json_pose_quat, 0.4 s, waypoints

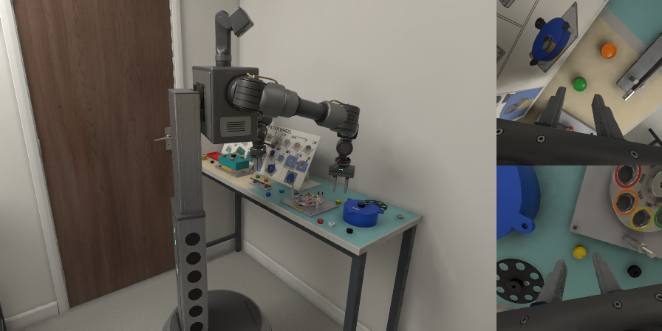R 575 -110 71, -1 0 -100, -74 68 0, 39. L 344 347 64, 1 0 -100, -74 -67 -1, 40. Base. Camera -311 -1300 639, 32 90 -30, 94 -34 1
{"right": {"position": [0.575, -0.110, 0.071], "rotation": [0.004, 0.401, -0.916, -0.001], "gripper": 0.039}, "left": {"position": [0.344, 0.347, 0.064], "rotation": [0.003, -0.914, 0.407, -0.002], "gripper": 0.040}, "base": [0.000, 0.000, 0.000]}

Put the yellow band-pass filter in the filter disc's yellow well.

{"right": {"position": [0.578, -0.107, 0.056], "rotation": [0.001, 0.401, -0.916, 0.000]}}
